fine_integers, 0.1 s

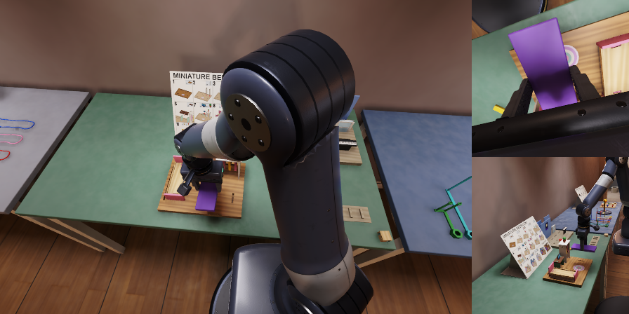R 321 277 162, 0 -6 -100, 1 100 -6, 58. Base. Head 5 55. Camera 12 161 787, 57 5 -82, 10 -100 0
32131,27658,16212,-186,-31383,914,5814,0,0,0,952,9636

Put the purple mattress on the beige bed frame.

34481,33406,16183,-46,-31311,1051,4868,13,5,1,951,9633
